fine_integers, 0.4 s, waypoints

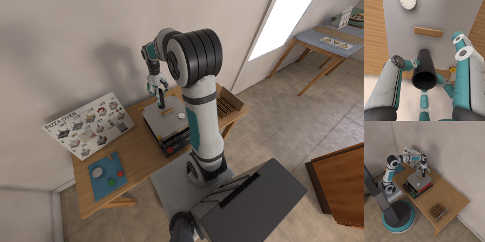R 584 -41 295, 0 0 -100, 69 72 0, 45, tips 0 -30 146, 90 -29 145, 18 25 146, -18 25 146, -89 -30 145. Base. Camera 3 149 845, 47 -30 -83, -53 -85 0
58363,-4074,29535,-11759,-29108,32,4517,0,-2973,14601,8977,-2945,14453,1820,2535,14615,-1802,2499,14648,-8942,-2951,14462,0,0,0

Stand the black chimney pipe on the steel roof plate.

58330,-4072,29547,-11763,-29115,27,4883,0,-3231,14593,9001,-2923,14426,1941,2712,14599,-1949,2700,14623,-8905,-2949,14478,1,1,0
